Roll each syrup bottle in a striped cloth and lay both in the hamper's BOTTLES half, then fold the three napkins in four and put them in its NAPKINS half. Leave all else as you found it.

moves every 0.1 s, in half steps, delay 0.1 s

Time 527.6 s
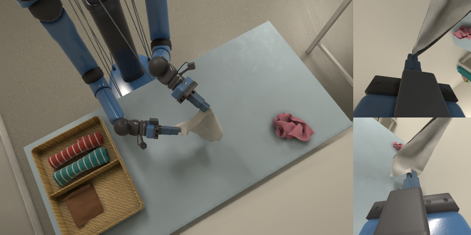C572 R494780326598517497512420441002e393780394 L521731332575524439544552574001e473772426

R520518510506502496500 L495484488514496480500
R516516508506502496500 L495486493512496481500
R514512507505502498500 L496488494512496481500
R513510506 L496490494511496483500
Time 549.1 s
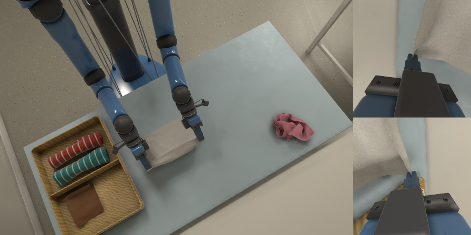C572 R459799292536567435533426442002e394780394 L517801324537567435467574558001e478778438

R464520567 L466512563
R463528569502500501500 L465524565502500501500
R466536563504500502500 L465534561504500502500
R469542558504500504500 L467542557505500503500
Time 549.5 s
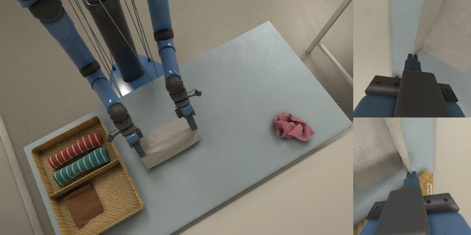C572 R451804305536567436533426441002e387784404 L510804336537567436467574559001e474782449

R468544555504500504500 L469544556505500503500
R469544552505500503500 L471544553505500503500
R474542547505500503500 L474542547504500504500
R478540540507500504500 L478542540507500504500
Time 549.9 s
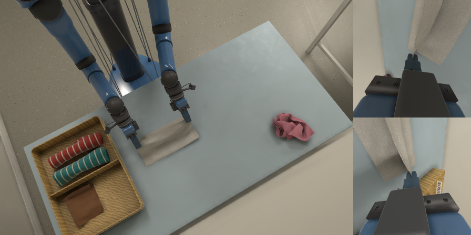C572 R444815318534571438535430438002e378786418 L503815349535571439465571562001e471786464

R482538531505500503500 L482538531507500504500
R491534518504500502500 L488534519
R496528509504500502500 L496528507502500501500
R498524504 L498524504502500501500
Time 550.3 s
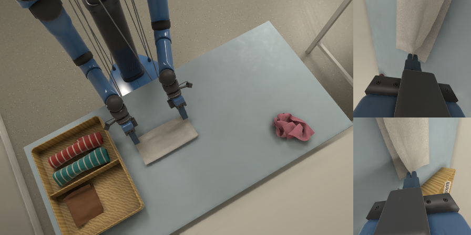C572 R441821322533573441536432436002e375786422 L500822354534573441464568564001e470786467

R499522502502500501500 L498522504
R499516502 L499518502502500501500
R499510502 L499512502
R499506502
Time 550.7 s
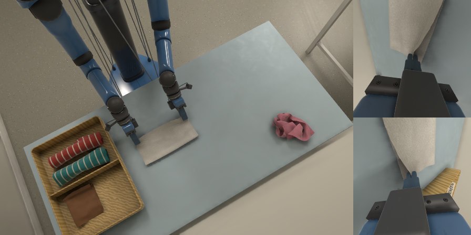C572 R441826323533574441536433435002e375786422 L500826354533574442464567565001e470786468

hold
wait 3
R499498502
L501498503
hold
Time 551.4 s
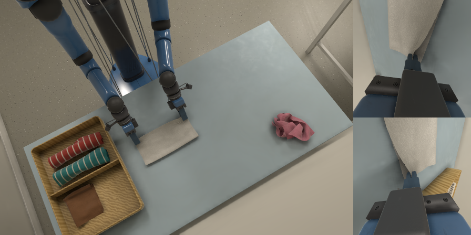C572 R441826323533574441536433435002e375786422 L500827354533574442464567565001e470786468

hold
L500500500
R500500500500500500506 L500500500500500500506
R501498498 L501498498
R501496498500500500508 L501498498500500500508
R502496496 L502496496
R502496496500500500506 L502496496500500500513
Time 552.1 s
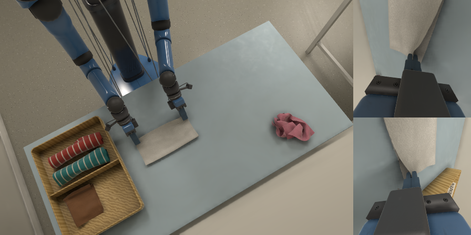C572 R441826323533574441536433435009e375786422 L500826354533574442464567565001e470786468

R502496496 L502496496
hold
R501498498 L501498498
R500498500 L500498500
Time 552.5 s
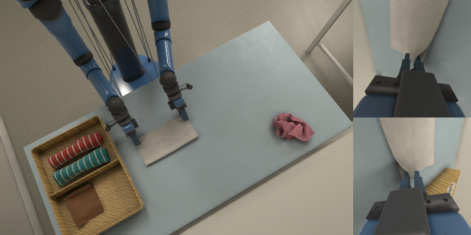C572 R441825322533574441536433435015e375786421 L500826354533574442464567565014e470786467

R496494507 L496494507
R493488514 L493488514
R491482518 L491482518
R489480521 L487480521
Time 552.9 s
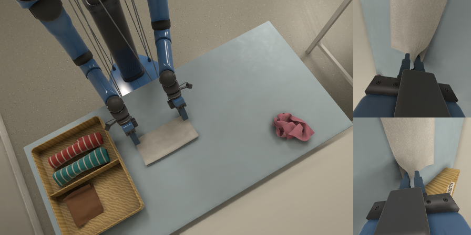C572 R441824324533574441536433435015e375786422 L500824355533574442464567565014e470786469

R490480520 L488480519
R493480514 L493480514
R500484509503508499500 L506480510500498500500
R509488504507514499503 L520480505498496499503
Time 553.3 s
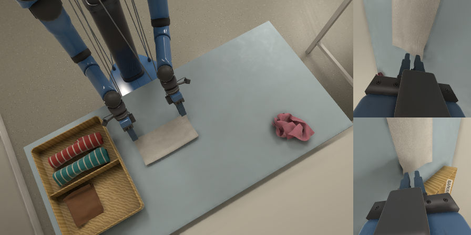C572 R439819328533574441536433435015e372786426 L497820359533574442464567565014e470786472

R517486502510518498500 L530480506498494499500
R521486502511520496500 L538478508496494498504
R527488505511524496500 L546476510497494496500
R529488508513526497500 L552478513497494496500
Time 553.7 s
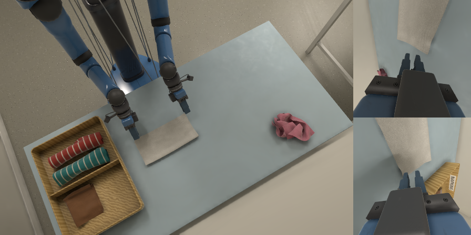C572 R442817328526577443526437427018e375786422 L504815361536573442462569562018e470786473

R532488507513526496500 L556476513496494496500
R535490506513526496503 L558478514495492497500
R537492507513528496500 L563480514496492498500
R538492510515530496500 L564480515497492496504
